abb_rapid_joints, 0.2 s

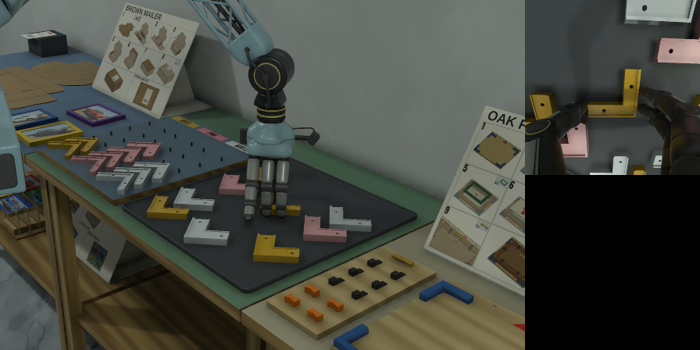R joints -41 58 -43 107 59 41 82, 682 95 27, -1 -2 -100, -49 -87 2, 89, tips 0 -57 176, 30 55 178, 0 55 178, -30 123 158. Torso joints 562. Base. Camera 117 -1204 693, 36 85 -40, 92 -39 1
MoveAbsJ [-41.1,58.3,-42.6,107.1,59.3,41.0,81.9], vmax, fine, tool0;
g_MoveTo 88.7;
Set_thumb [0.0,-57.1,175.6];
Set_index [30.3,55.0,178.1];
Set_middle [0.0,54.9,178.5];
Set_ring [-30.3,123.2,158.4];
Set_torso [561.9];
Set_base [0.0,0.0,0.0];

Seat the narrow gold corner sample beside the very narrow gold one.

MoveAbsJ [-41.3,58.7,-42.7,106.9,59.1,41.2,82.6], vmax, fine, tool0;
g_MoveTo 83.9;
Set_thumb [0.0,-53.1,175.6];
Set_index [30.3,52.0,178.1];
Set_middle [0.0,52.0,177.5];
Set_ring [-30.3,125.2,156.5];
Set_base [0.1,0.0,0.0];
